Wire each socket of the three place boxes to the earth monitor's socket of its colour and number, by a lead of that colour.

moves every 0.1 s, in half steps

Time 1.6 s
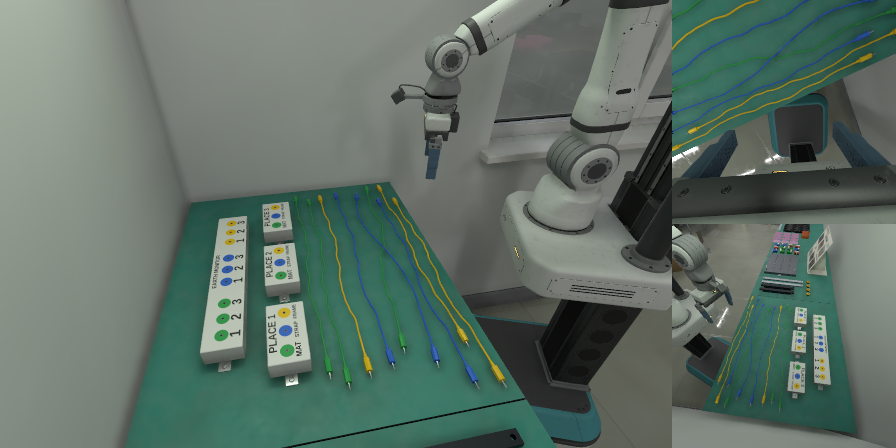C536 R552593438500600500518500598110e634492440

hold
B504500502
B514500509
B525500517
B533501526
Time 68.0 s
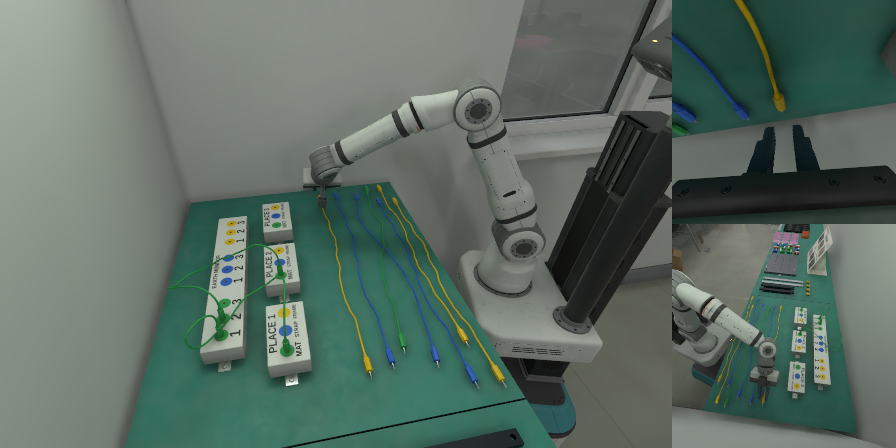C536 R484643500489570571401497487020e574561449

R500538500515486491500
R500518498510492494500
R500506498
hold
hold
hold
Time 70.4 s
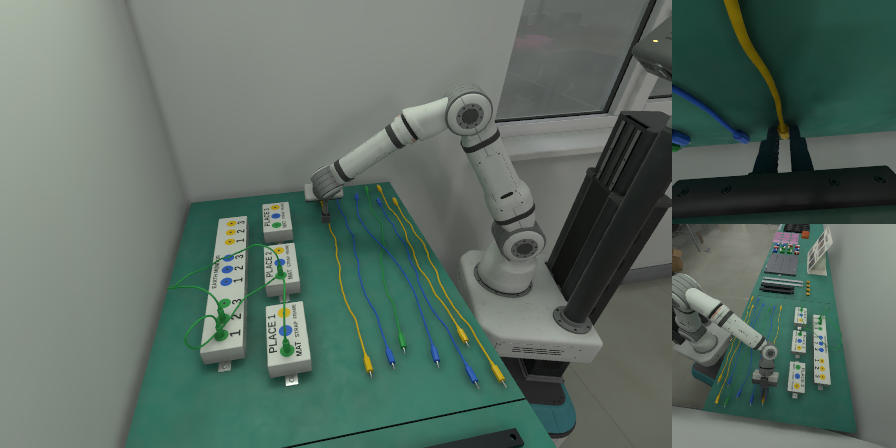C536 R485651499488567574401500484012e570564448

R499476498
R493450494495504503500
R488432491490508506500
R483424485483514510500
R476424480480518516500
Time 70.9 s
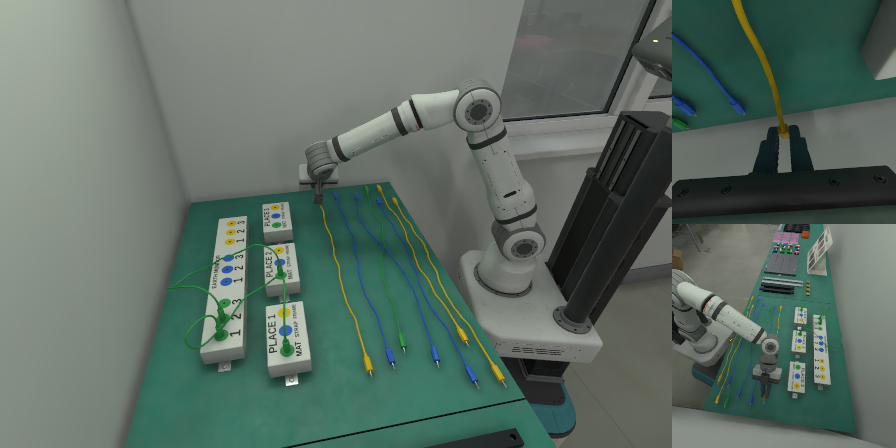C536 R482635496489573568401493492012e574562448

R471426476477520517500
R469430474475522518500
R466436471475522518500
R463440466477522517500
R458444461477522517500
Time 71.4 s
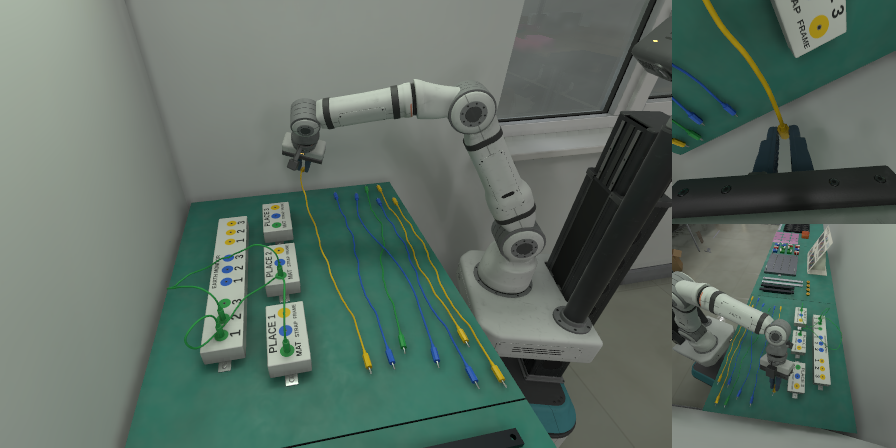C536 R473617488489585552404478516012e572563448

R457450456475520518500
R455456456475520518500
R454464453475522516500
R451472450475522516500
R451476450475520518500
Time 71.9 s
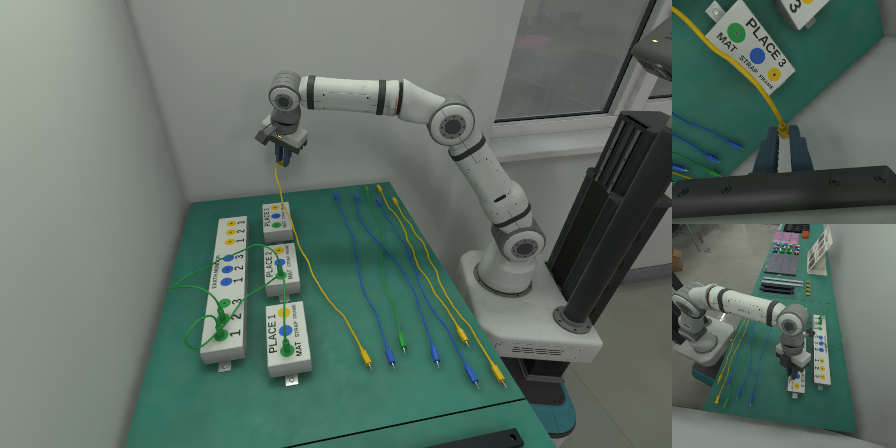C536 R460607475482593533414469540012e562570448

R451480449477520519500
R451486449475522516500
R449492448475522516500
R449498450475520518500
R451502450475520518500
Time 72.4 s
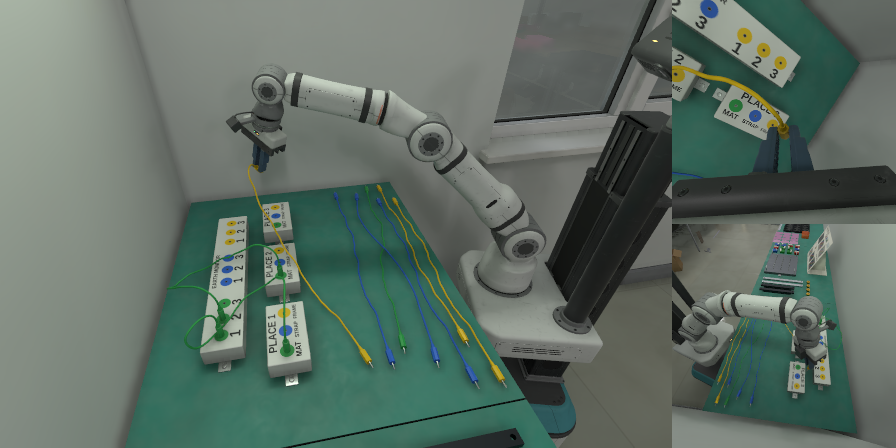C536 R446604461472595516430468564012e551579447

R453506451475522518500
R452512453475522518500
R453518455477520519500
R454528460477520519500
R458536463475520516500
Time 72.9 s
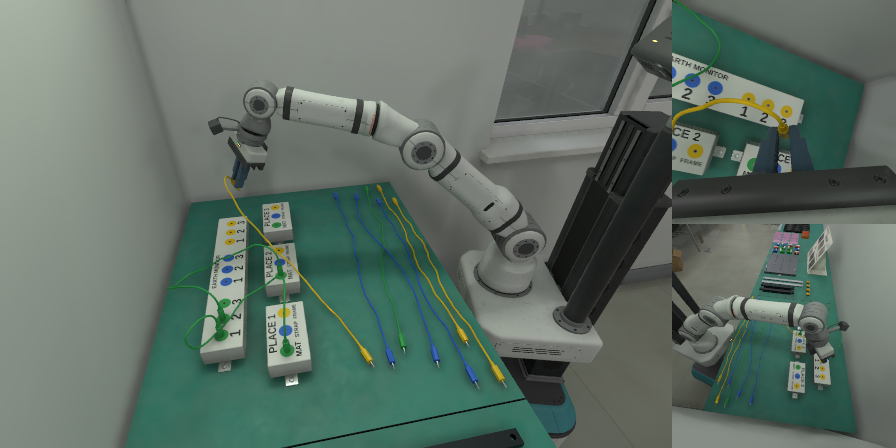C536 R433609449458591502450475583012e547583445

R462544470475520518500
R467556477475522518500
R475560483475522518500
R482564491475520518500
R492558500475520516500
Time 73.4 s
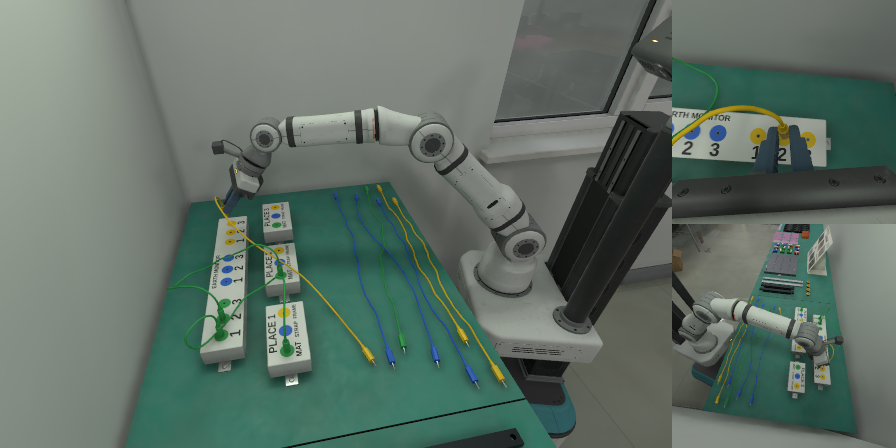C536 R425626444443581491471490595012e551579445

R499544504477520517500
R501530504482516514500
R503518503487510509500
R501510502
R500502500500502502500
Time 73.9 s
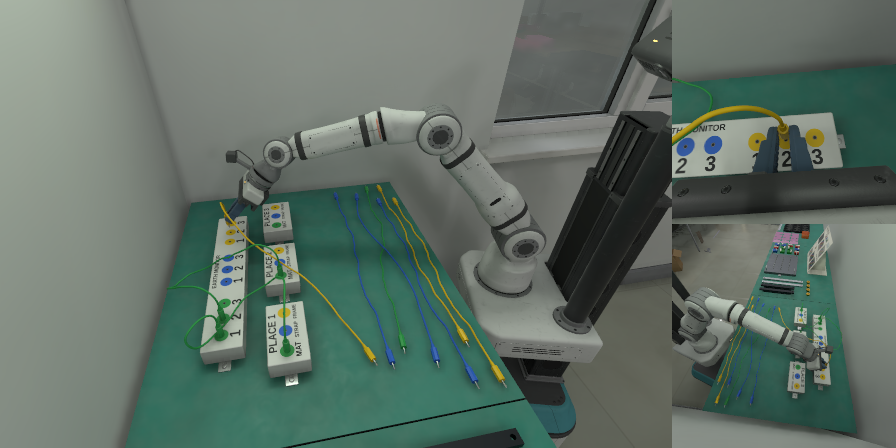C536 R425632445434575488481499598012e555575446

R500498500
R500498500500500500500
hold
R500500500
hold
R502500499
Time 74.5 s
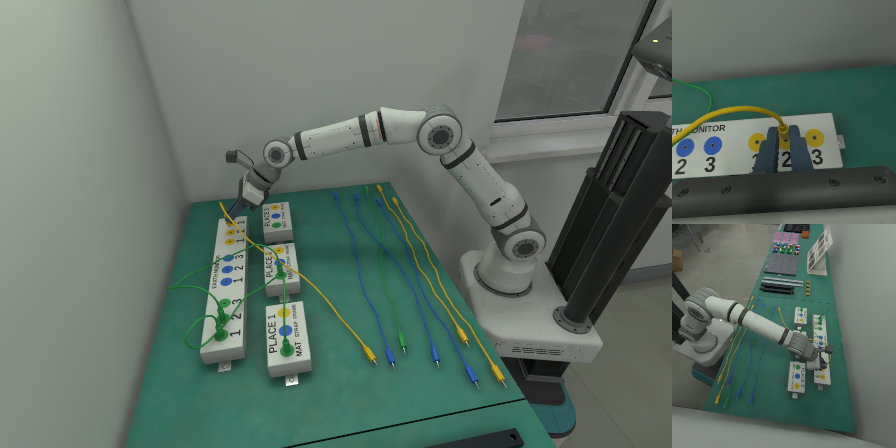C536 R425632445434574488482499598012e555575446

R502508500
R502516500
R502524500
R500526500
R500526500
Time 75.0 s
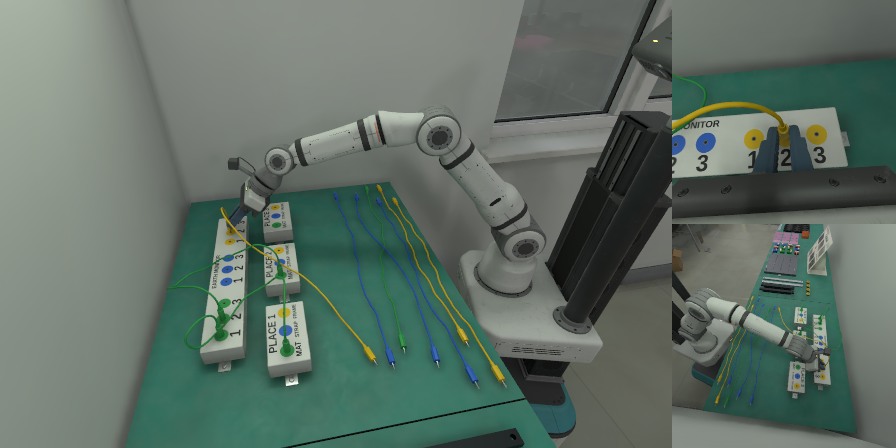C536 R426637445434574488482499598012e555575446

R502528500
R502534500
R502534500
R500534500
R500530500
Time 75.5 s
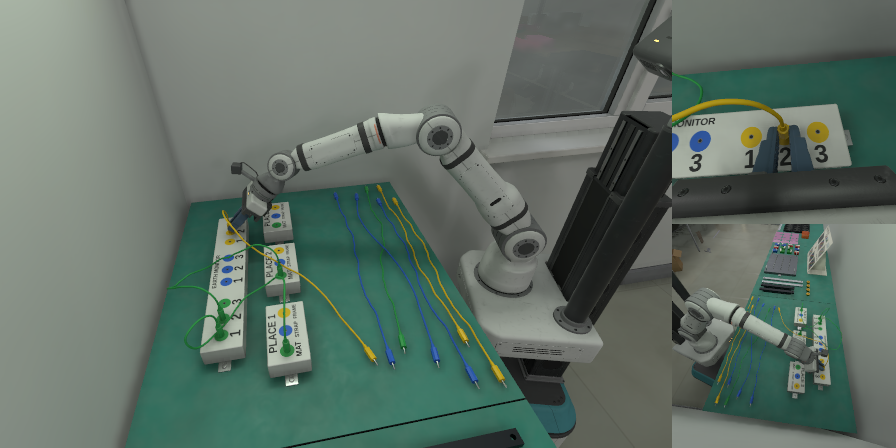C536 R426639445432573488482499598012e555575447

R500514500
R500506500
R500500500
R500496500
R500494500
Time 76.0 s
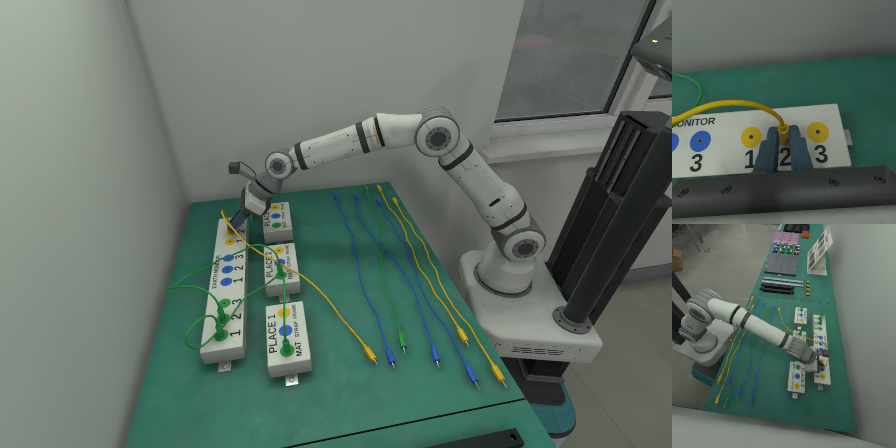C536 R426639445435575488482499598012e554576447

hold
hold
R502498500500500500500
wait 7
R500498500500500500510
R500498500500500500508
hold
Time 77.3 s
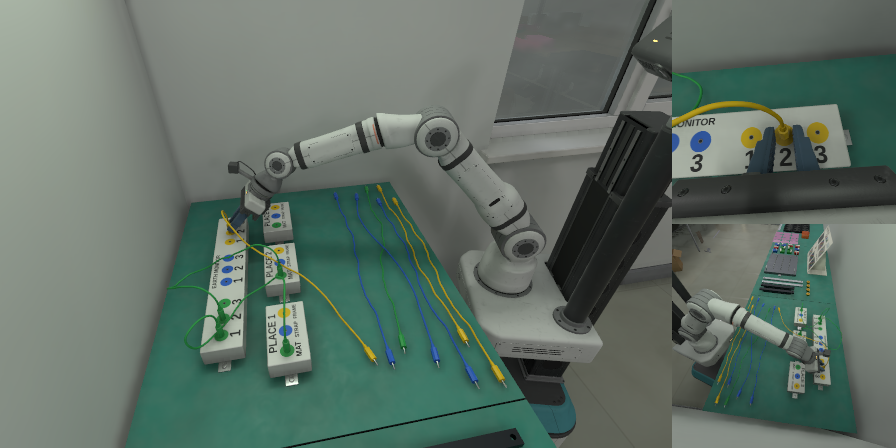C536 R425639445435575488482499598021e554576447

hold
R504498501
R512486501
R524466502
R542436504497504495500
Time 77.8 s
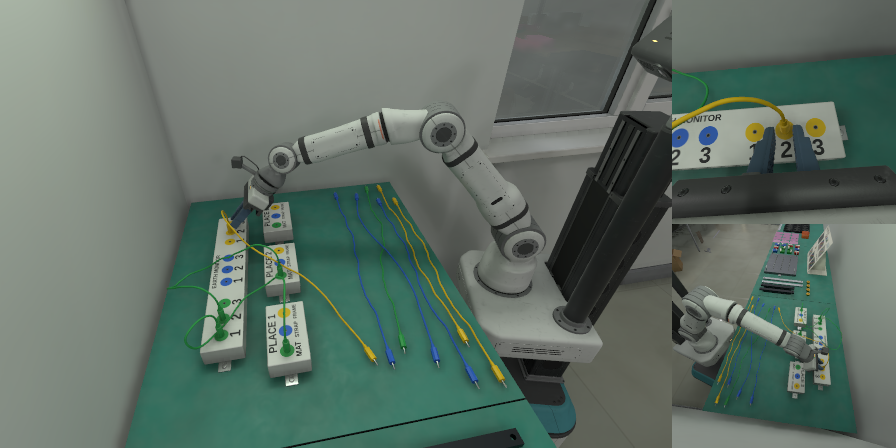C536 R429634445435575488482500598020e557573447

R554414505495508488500
R557404502490514481500
R557406494486518474500
R560414476486518472500
R564426458487518470500
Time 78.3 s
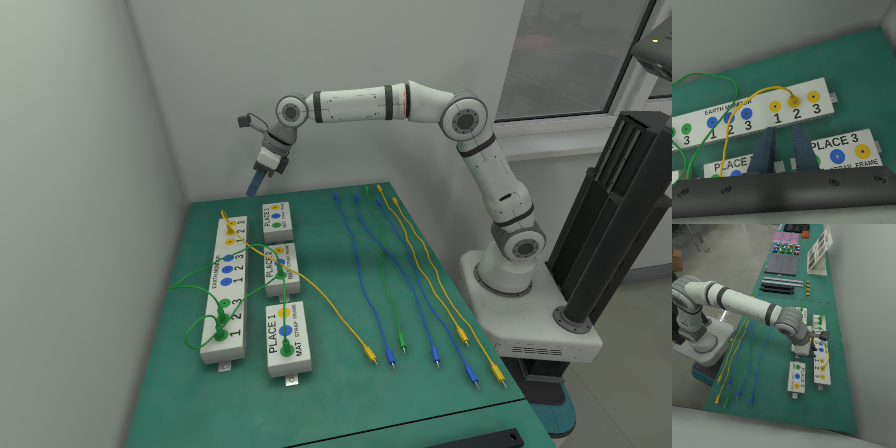C536 R446610442450586488497512599020e567566446

R570450435485518469500
R571474421485518469500
R570490410486518472500
R568500408486520472500
R569502406485520469500
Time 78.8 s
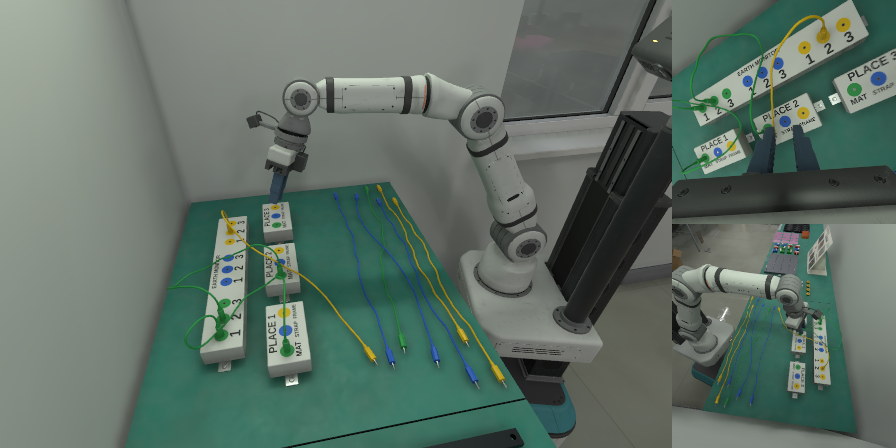C536 R465605420471594483520523595020e572563439

R568502408485518469500
R567504407485518469500
R568504408484518471500
R567506407484518471500
R566508409484518471500
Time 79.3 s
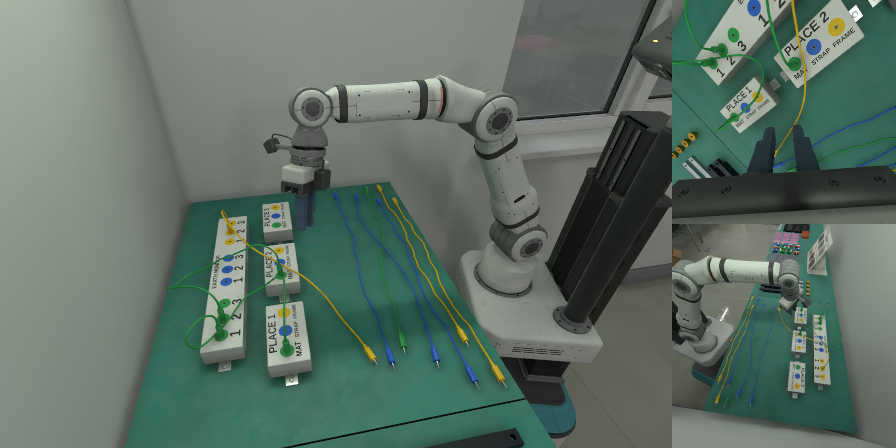C536 R483606395494596473543527586020e575561433

R566514409485518469500
R567516412485518469500
R566522411486518472500
R563528413486520472500
R560538416484520471500
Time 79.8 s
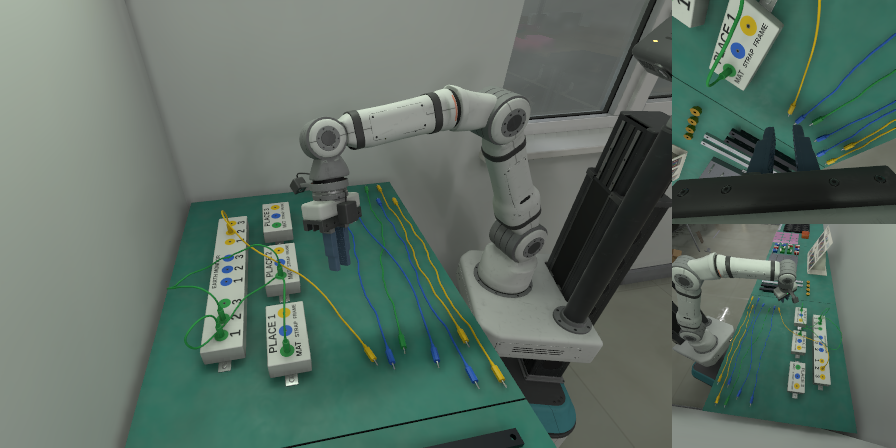C536 R501612371513591460565522573020e579561427

R556550423484518471500
R550566434484518471500
R540580446484520471500
R530594462486520472500
R521598474486518472500
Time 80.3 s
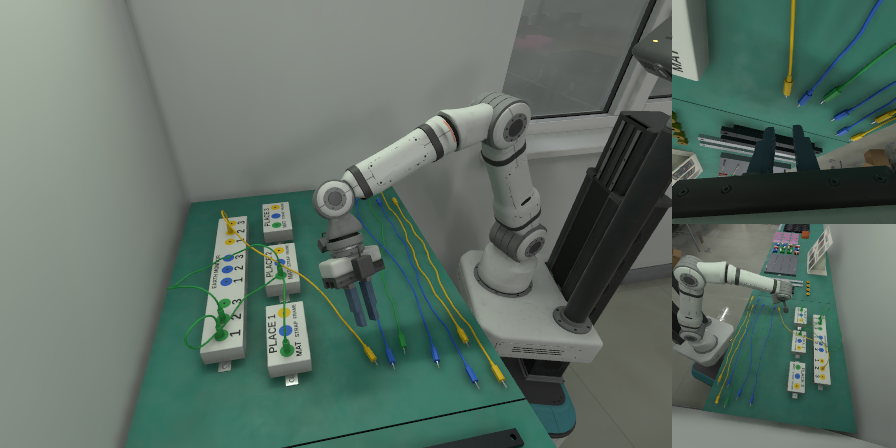C536 R512633356528579445581511558020e578562424

R510586486486518472500
R503566495486518474500
R500542498488514481500
R500526500493510488500
hold
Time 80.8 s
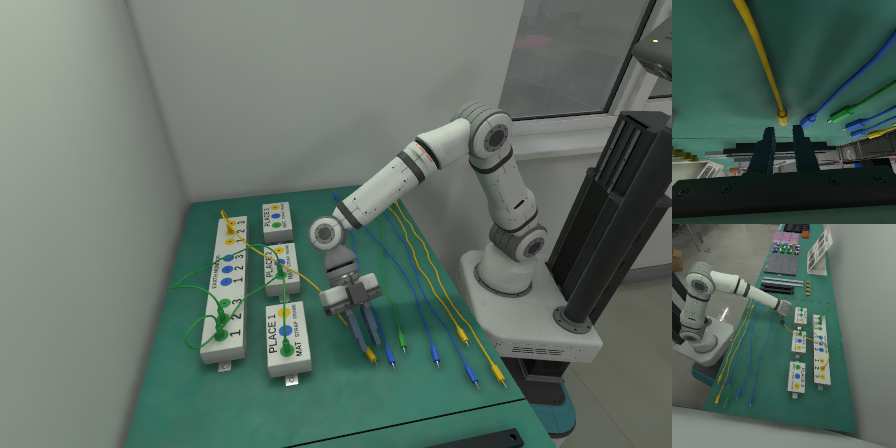C536 R513647355534567434589501546020e570566423

hold
R500500500500500500500
hold
R500502500
R500508500500498500500
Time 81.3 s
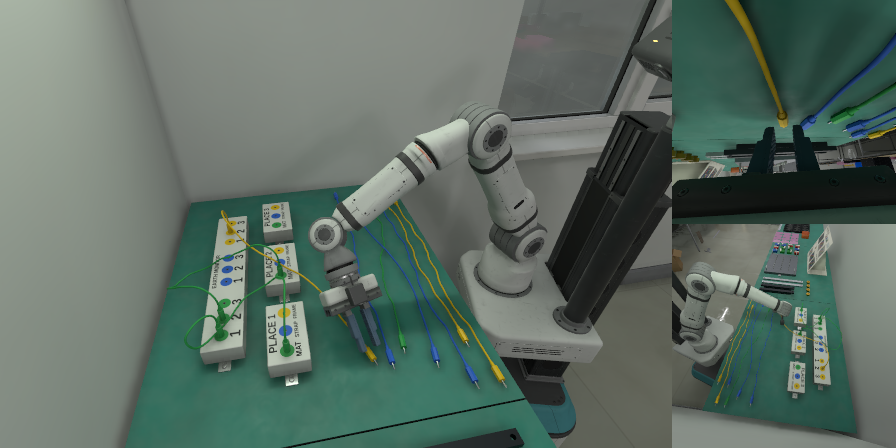C536 R513647355534567434589501546020e570566423

R500516500500496500500
R500516500
R500512500
R500508500
R500506500
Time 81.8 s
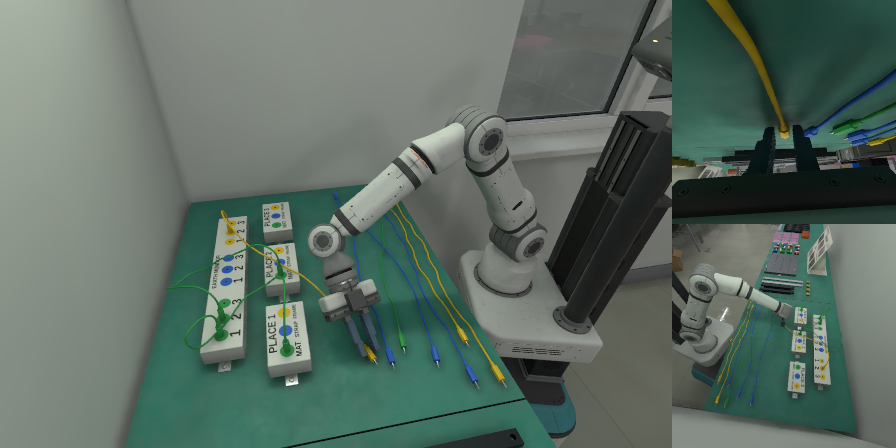C536 R512651354535567434588501547020e568568422

hold
hold
R500500500500500500480
hold
hold
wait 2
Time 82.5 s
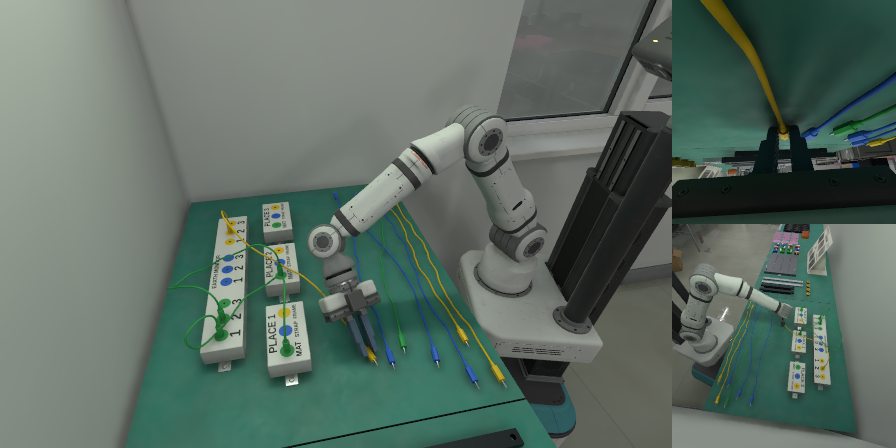C536 R512651354535567434588501547011e568568422

hold
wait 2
R500488502
R497470503
R492444508503496505500
R486424513505492512500
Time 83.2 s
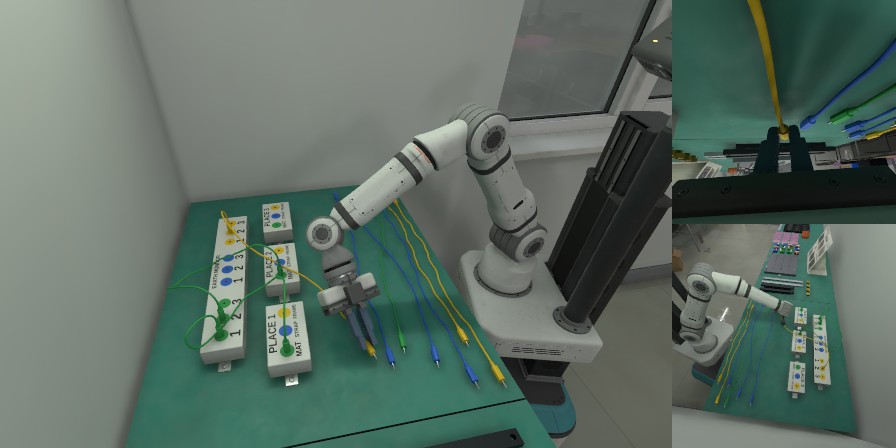C536 R512645355535568435587501548011e570566423

R480416522508488518500
R474416529511484523500
R469420533514480528500
R466426539514480528500
R462434544514482528500
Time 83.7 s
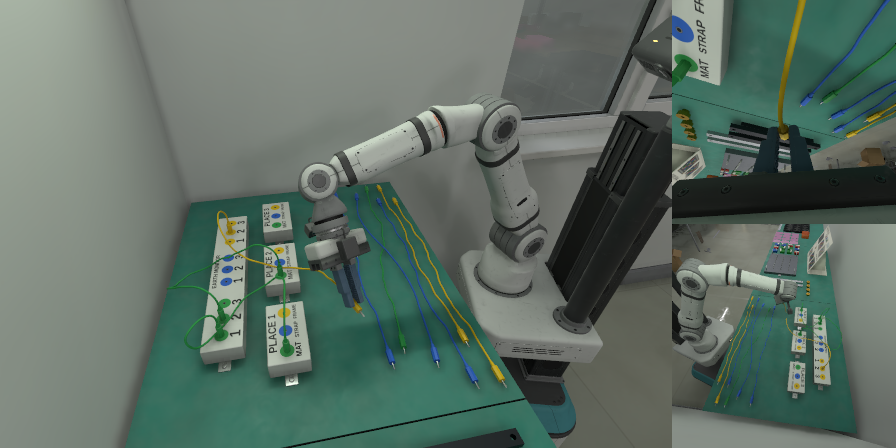C536 R504623364527581448577514562011e574563426

R459440549514482528500
R457448555514482528500
R452456558514482528500
R452464560514482528500
R452470560516480529500
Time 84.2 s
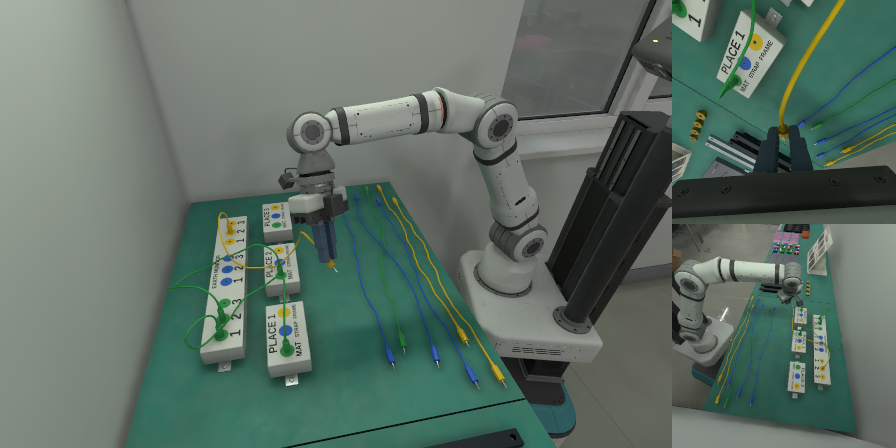C536 R492609379511592462560524576011e574563428

R451474562516480529500
R451480562514482528500
R452486566514482528500
R452490566516482529500
R451494564515482531500
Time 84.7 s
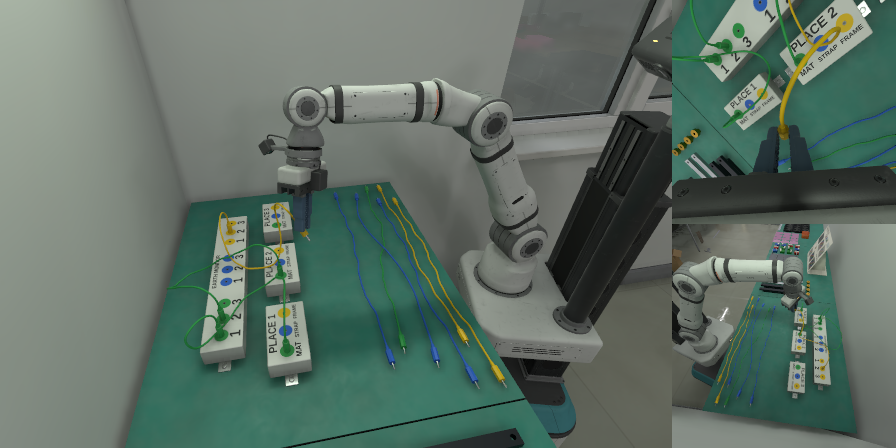C536 R479604397492597475538526589011e573563432

R453498564513482530500
R455506565514482528500
R455512563514482528500
R456520561514482528500
R460528560516482529500
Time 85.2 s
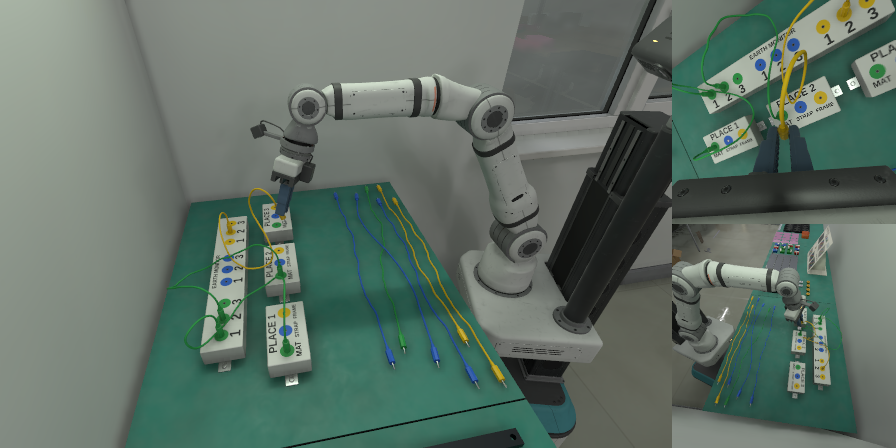C536 R467607414469594484515522596011e575561436

R466544553515482531500
R473554543513482530500
R482566532514482528500
R489574520514482528500
R500566508514482528500
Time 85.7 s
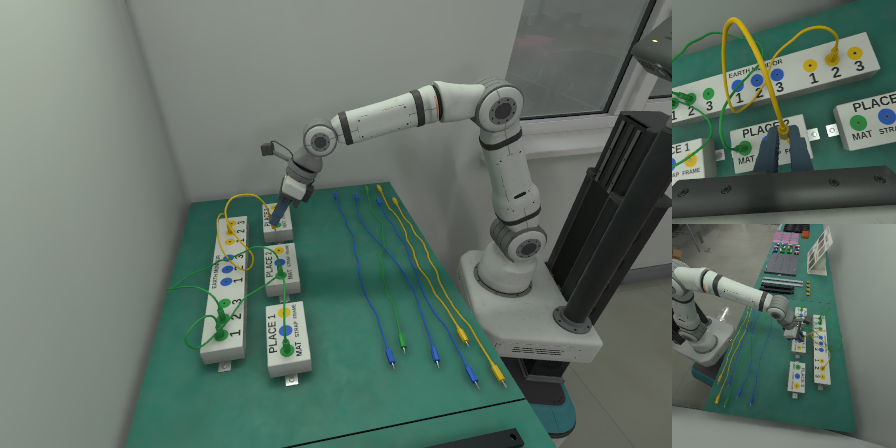C536 R459623424447584488493510599011e581558439

R505554503514484528500
R504536499511488521500
R504522499507490514500
hold
hold
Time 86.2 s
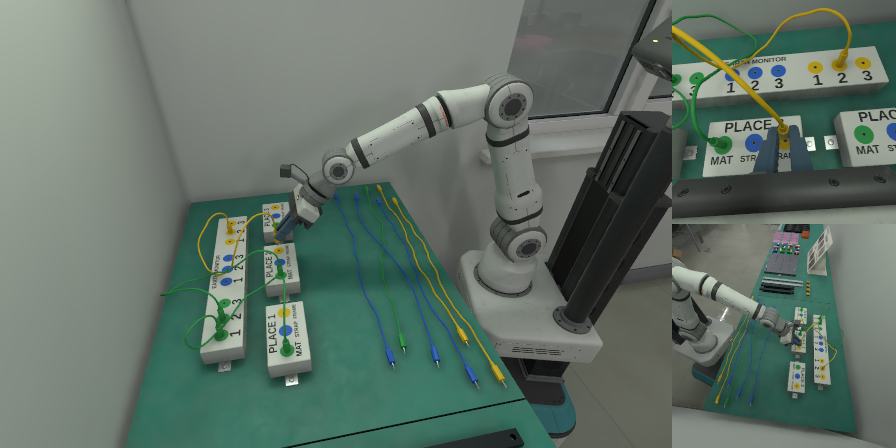C536 R460632425435575488482499598011e585557440

hold
R500500500
hold
hold
hold
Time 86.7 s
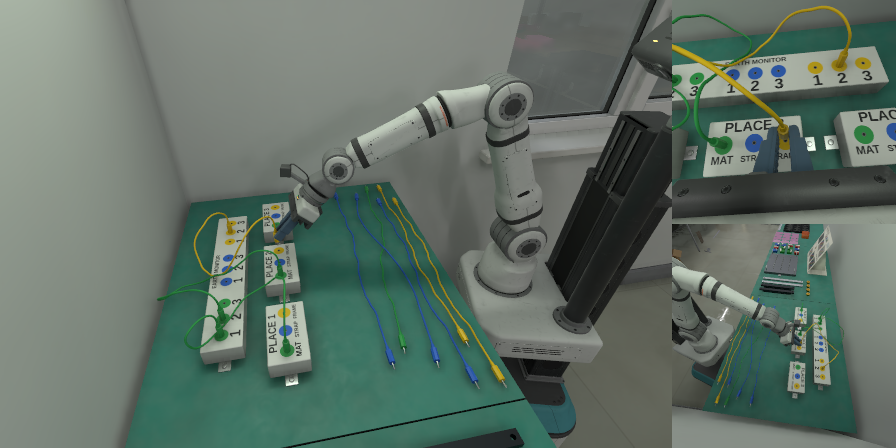C536 R460632425435575488482500598011e585557440

R500510500
R500520500
R500524500
R502524500
R502526500
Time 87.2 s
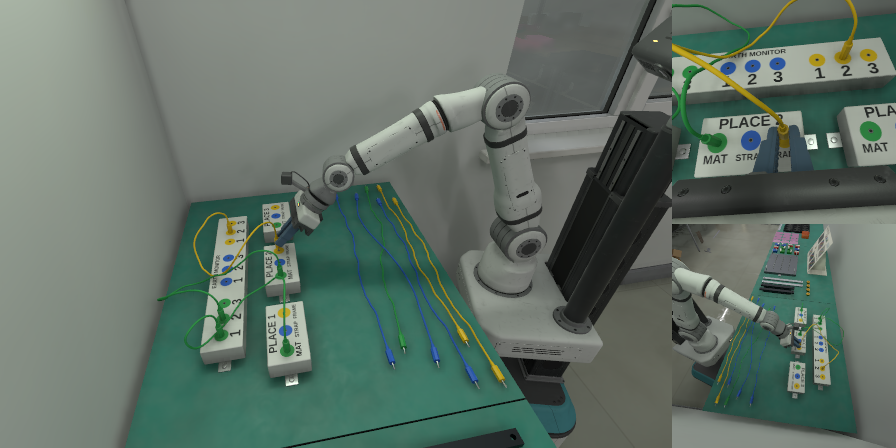C536 R460637425435575488482500598011e583557439

R500528500
R500532500
R502530500500500498500
R502530500
hold
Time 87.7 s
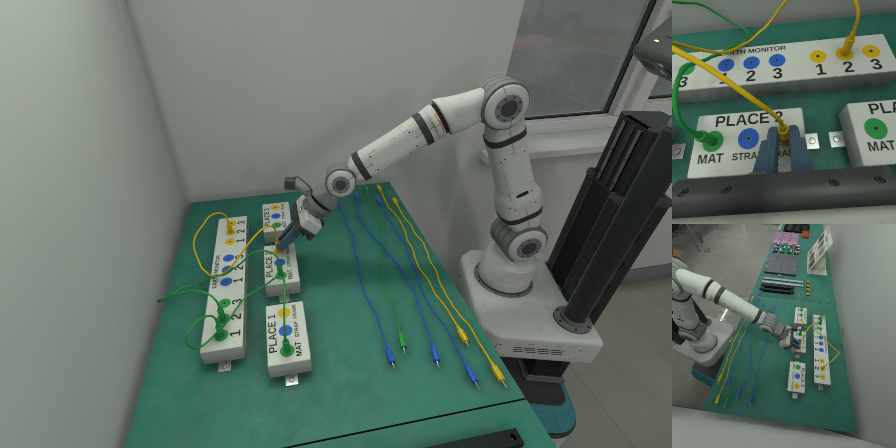C536 R461640425433573488482500598011e583557439

R500514500501500494500
R500506500
R500500500
R500496500
hold
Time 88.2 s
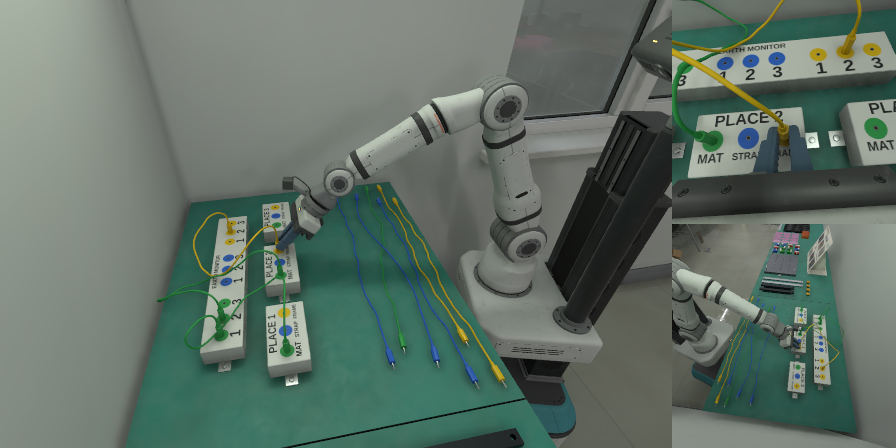C536 R461640425435575488482499598011e583558439

hold
R500496500500500500510
R500496500500500500509
hold
hold
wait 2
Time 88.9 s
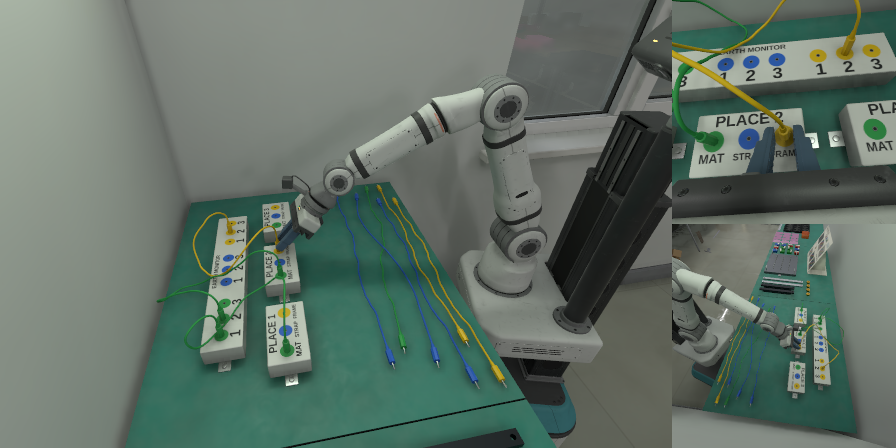C536 R461639425435575488482499598020e583558439

R504496501
R510486502
R523468506502498499500
R535448507507494496500
R543434509513490491500
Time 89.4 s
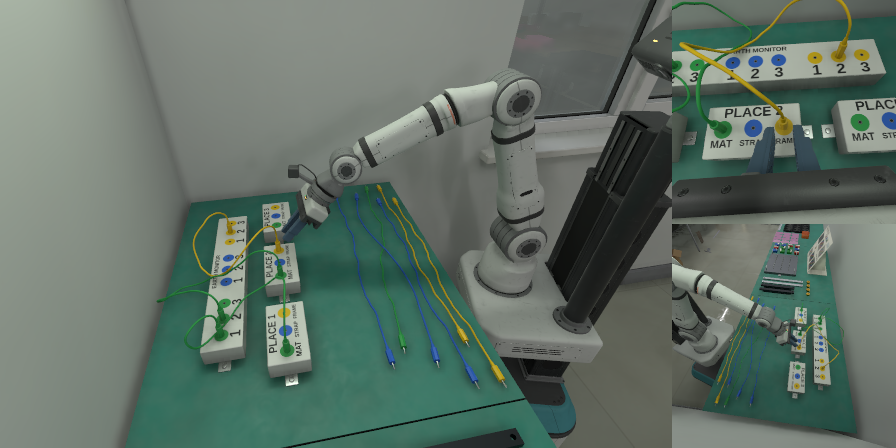C536 R467631426437577489479496598020e589555440

R541428510520484486500
R538428514523480483500
R535426517523478481500
R533428523525478482500
R533432533525480482500
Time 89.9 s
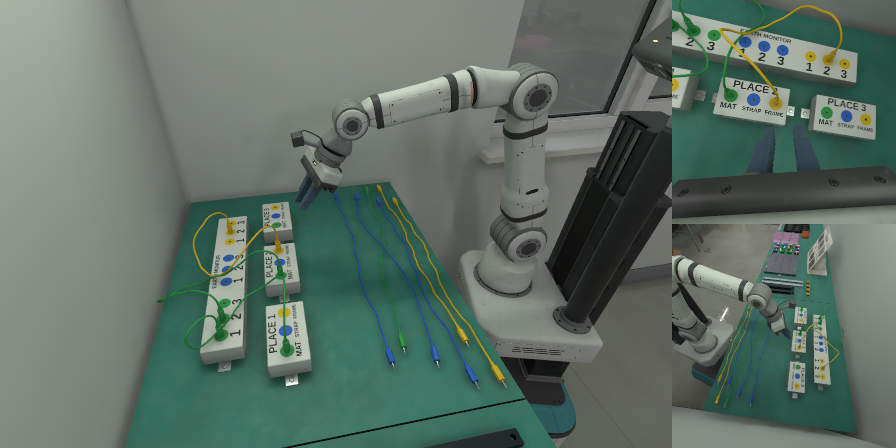C536 R477611431451587497459480589020e597553441

R531446547525480482500
R529468565525478482500
R524486576525478484500
R523498582525480484500
R521504582525480482500
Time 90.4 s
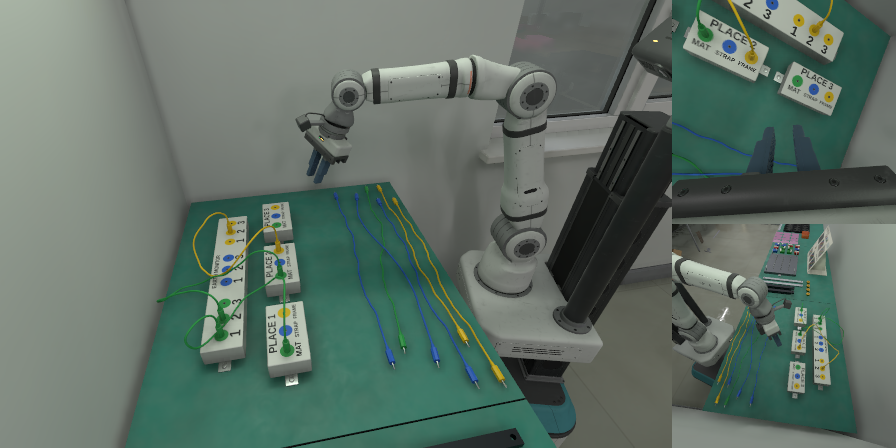C536 R484605450466593510438470573020e597553443

R519506581525480482500
R519506581525480482500
R521508580525480482500
R521512580525478484500
R521514580525478484500
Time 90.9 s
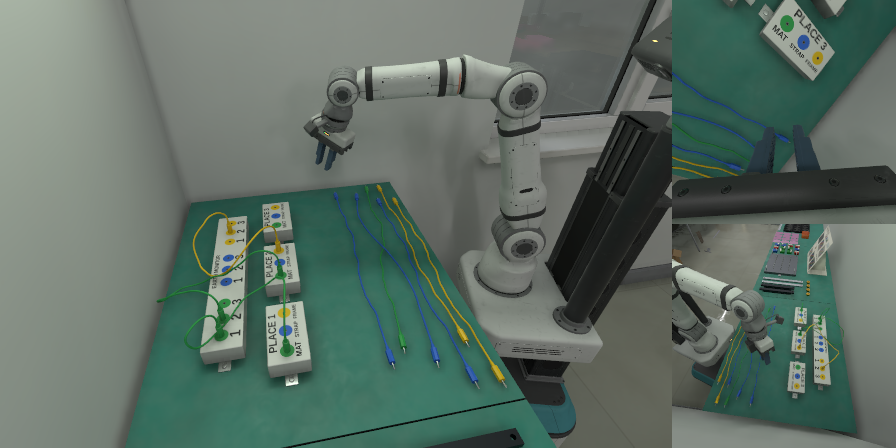C536 R490607472478594526420467551020e595553446

R519516579525480482500
R518522577525480482500
R518528575525480484500
R519534571527478484500
R515544564527478482500
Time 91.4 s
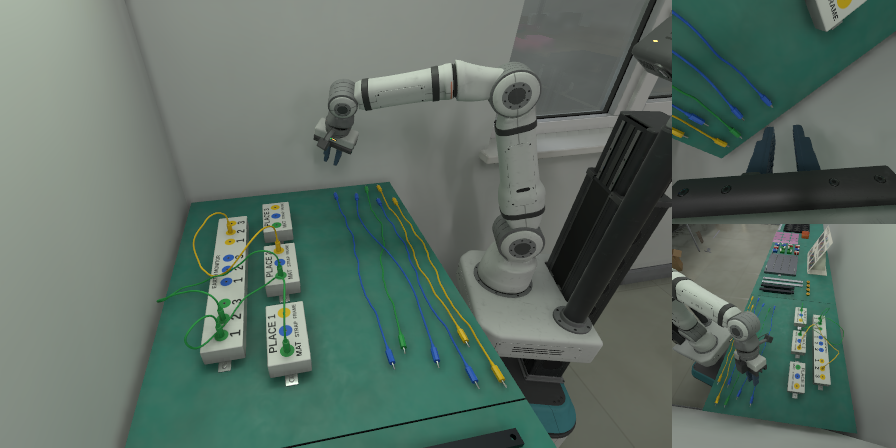C536 R495615492486589544407473526020e593554448

R515552555525480482500
R511562546525480484500
R510570535525478484500
R506574524525478484500
R504576516525480484500
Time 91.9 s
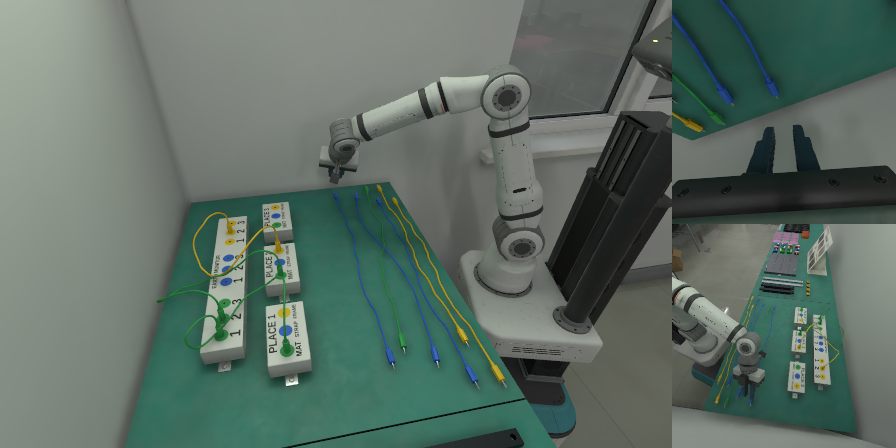C536 R498633503490578562401485502020e589555450

R502572509525480482500
R499560504523478481500
R500542500520480484500
R500526498515486489500
R500514500510492494500
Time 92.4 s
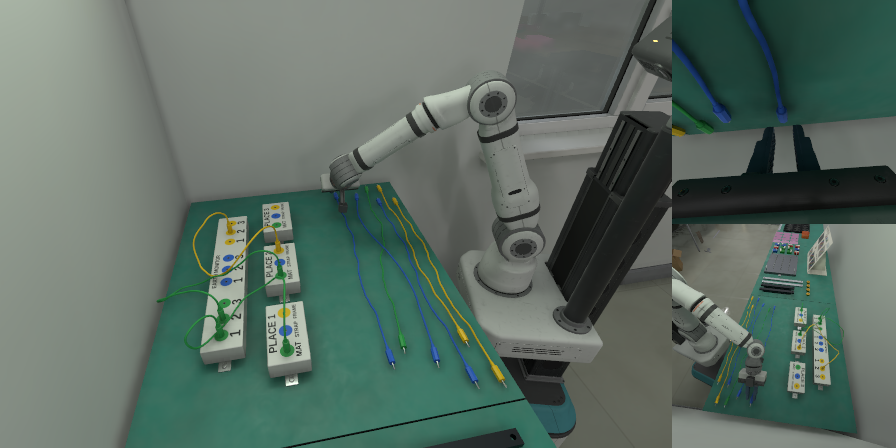C536 R497646504489567573401501484020e582558449

hold
hold
hold
R502512499498500500500
R502522499
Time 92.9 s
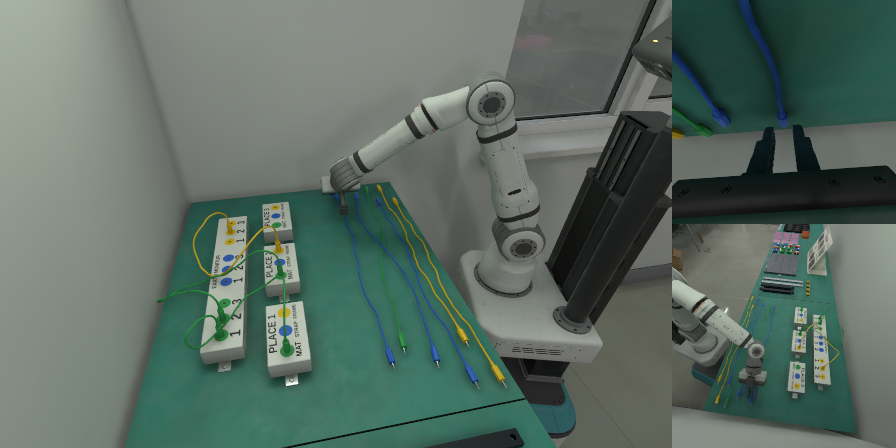C536 R498648504488567574401501484020e581558449

R502522500
R500514500
R500508500
R500506500
hold
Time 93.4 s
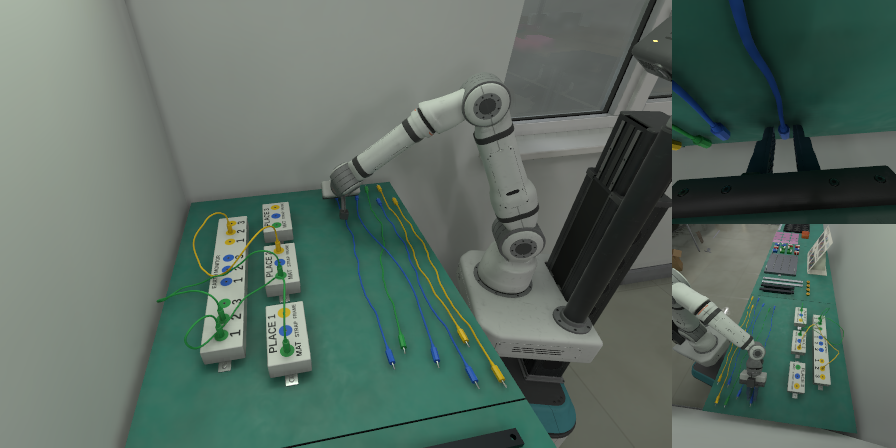C536 R498651504488567574401501483020e579559449

hold
R500500500500500502480
hold
hold
hold
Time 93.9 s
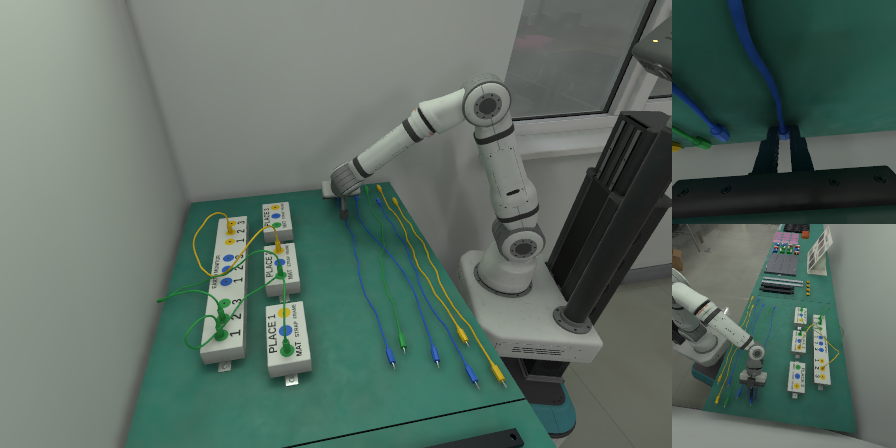C536 R497651504488567573401500483012e579559449

hold
hold
R500484498
R497466495
R490440483495504503500
R480420472490508506500
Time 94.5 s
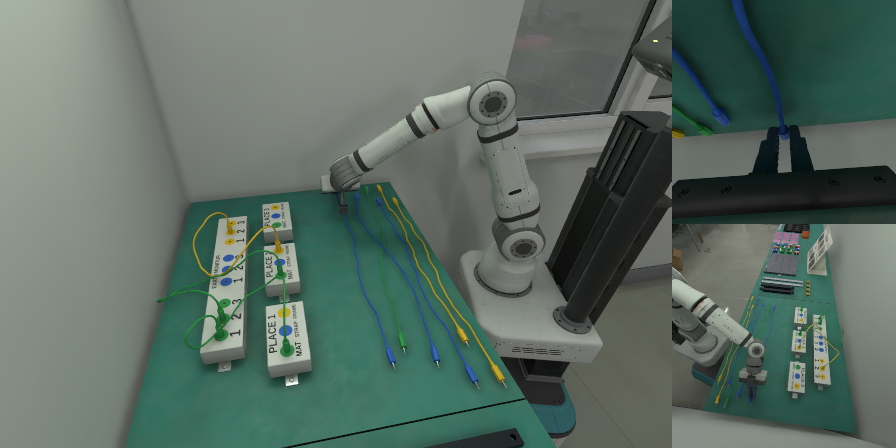C536 R497644502488568573401499485012e582558448

R475410461485514511500
R467414450480518516500
R461422441475522516500
R458430436475522516500
R455440433475520518500
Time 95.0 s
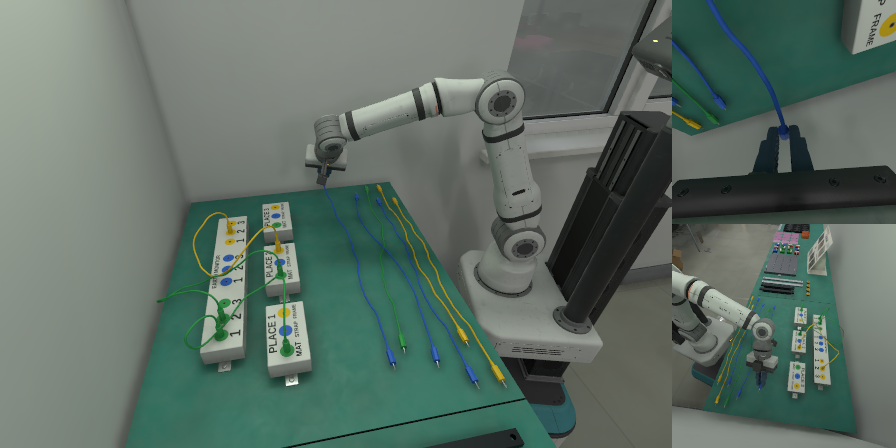C536 R488622488490579560401485503012e584557446

R454446429477522519500
R453454424477522517500
R450462421475520516500
R450468421475520518500
R450472421475522518500
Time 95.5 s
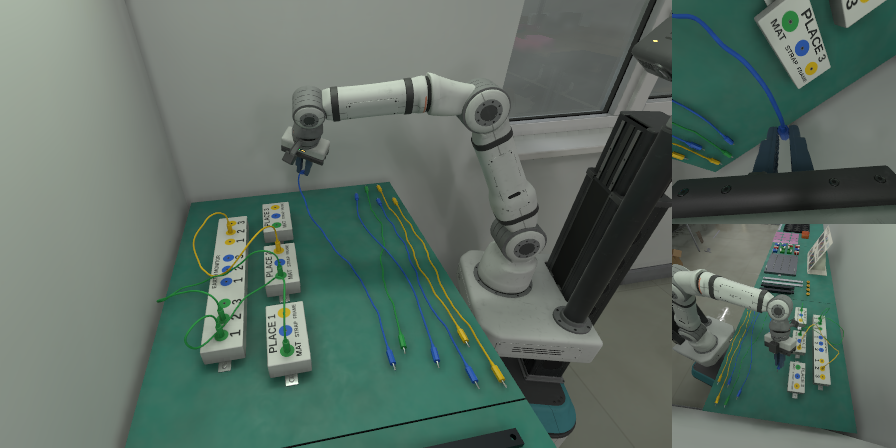C536 R474610467486589543408472528012e575561442

R450476419475522518500
R450482419475522518500
R453486418475520516500
R450488419475520516500
R450492419475520518500
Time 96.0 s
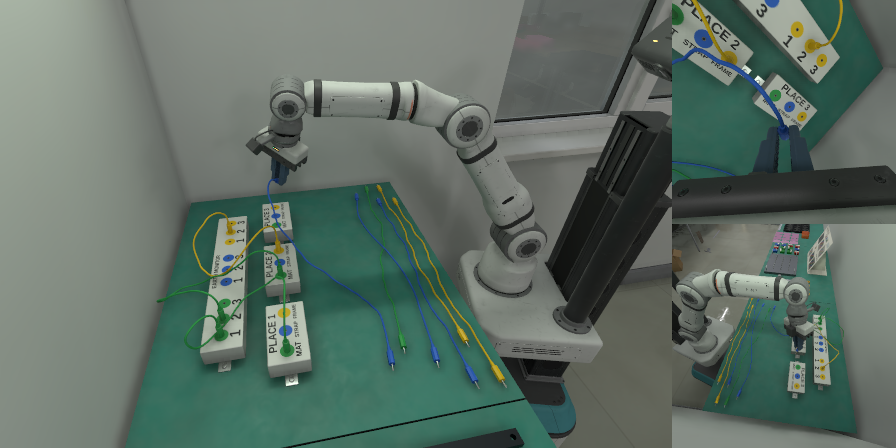C536 R461605444478594525421467552012e564568438

R452494420475522518500
R453498418475522518500
R452502420475520518500
R454506420475520518500
R456510421475520518500
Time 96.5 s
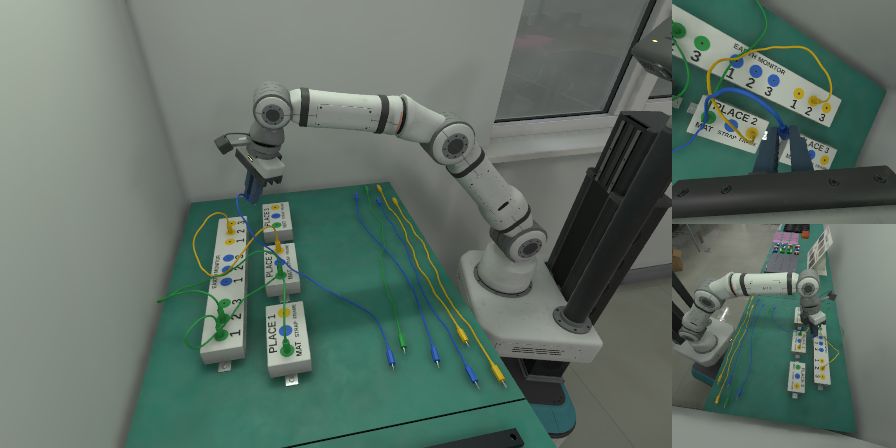C536 R448605422465593509440470574012e556575432

R454518420475520518500
R455524425475522518500
R460536430475522518500
R465548435475520518500
R472566448475520518500
